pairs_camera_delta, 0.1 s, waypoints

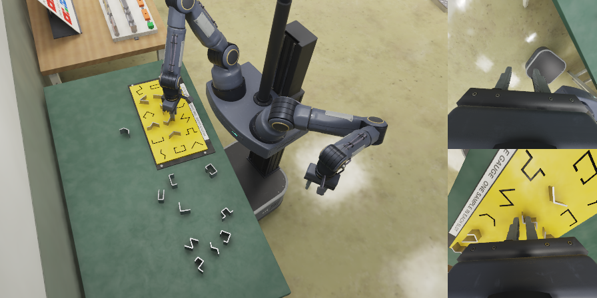R -229 -159 1749, -6 55 84, -32 78 -53, 13. L 338 148 1430, -6 54 84, -91 -38 18, 45. Base. Camera 1457, 6 -54 -84

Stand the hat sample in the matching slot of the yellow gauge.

R: position x=+0 y=-8 z=-13 rotation rx=+0.3 ry=-0.1 rz=+0.1 | L: position x=-1 y=+1 z=-1 rotation rx=-0.1 ry=+0.1 rz=+0.6 | base forward=+0 left=+0 turn_left=+0.0
